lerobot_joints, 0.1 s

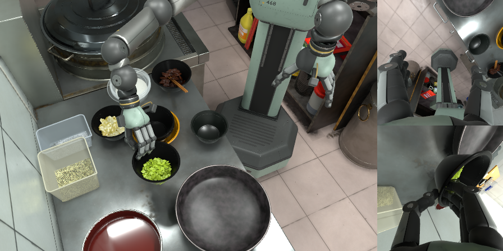R joints 78 33 -52 45 -71 -9 12, 808 -283 195, 50 37 -78, 8 88 47, 0, tips 0 -10 144, 23 10 147, 0 6 145, -23 9 147. L joints 145 11 -134 85 -68 55 -116, 558 122 388, 0 0 -100, 0 -100 0, 126, tips 0 76 145, 23 -74 147, 0 -74 147, -23 -74 147. Torso joints 716. Camera 1235 44 1067, -54 -21 -82, -36 93 0
{"right_j1.pos": 78.0, "right_j2.pos": 32.9, "right_j3.pos": -52.0, "right_j4.pos": 44.6, "right_j5.pos": -70.5, "right_j6.pos": -9.3, "right_j7.pos": 12.4, "right_grip.pos": 0, "right_thumb_x.pos": 0.0, "right_thumb_y.pos": -9.7, "right_thumb_z.pos": 144.4, "right_index_x.pos": 23.0, "right_index_y.pos": 10.2, "right_index_z.pos": 147.0, "right_middle_x.pos": 0.0, "right_middle_y.pos": 6.3, "right_middle_z.pos": 145.5, "right_ring_x.pos": -23.0, "right_ring_y.pos": 9.4, "right_ring_z.pos": 146.8, "left_j1.pos": 145.1, "left_j2.pos": 11.1, "left_j3.pos": -133.7, "left_j4.pos": 85.3, "left_j5.pos": -67.8, "left_j6.pos": 55.4, "left_j7.pos": -116.3, "left_grip.pos": 100, "left_thumb_x.pos": 0.0, "left_thumb_y.pos": 75.8, "left_thumb_z.pos": 144.9, "left_index_x.pos": 23.0, "left_index_y.pos": -74.1, "left_index_z.pos": 146.5, "left_middle_x.pos": 0.0, "left_middle_y.pos": -74.1, "left_middle_z.pos": 146.5, "left_ring_x.pos": -23.0, "left_ring_y.pos": -74.1, "left_ring_z.pos": 146.5, "t1.pos": 715.9}

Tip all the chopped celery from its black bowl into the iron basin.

{"right_j1.pos": 79.7, "right_j2.pos": 27.2, "right_j3.pos": -55.3, "right_j4.pos": 41.1, "right_j5.pos": -65.6, "right_j6.pos": -10.3, "right_j7.pos": 6.6, "right_grip.pos": 0, "right_thumb_x.pos": 0.0, "right_thumb_y.pos": 2.6, "right_thumb_z.pos": 139.2, "right_index_x.pos": 23.0, "right_index_y.pos": 0.2, "right_index_z.pos": 142.9, "right_middle_x.pos": 0.0, "right_middle_y.pos": 0.8, "right_middle_z.pos": 143.4, "right_ring_x.pos": -23.0, "right_ring_y.pos": -0.2, "right_ring_z.pos": 142.8, "left_j1.pos": 145.1, "left_j2.pos": 11.1, "left_j3.pos": -133.6, "left_j4.pos": 85.3, "left_j5.pos": -67.8, "left_j6.pos": 55.4, "left_j7.pos": -116.3, "left_grip.pos": 100, "left_thumb_x.pos": 0.0, "left_thumb_y.pos": 75.8, "left_thumb_z.pos": 144.9, "left_index_x.pos": 23.0, "left_index_y.pos": -74.1, "left_index_z.pos": 146.5, "left_middle_x.pos": 0.0, "left_middle_y.pos": -74.1, "left_middle_z.pos": 146.5, "left_ring_x.pos": -23.0, "left_ring_y.pos": -74.1, "left_ring_z.pos": 146.5, "t1.pos": 715.8}
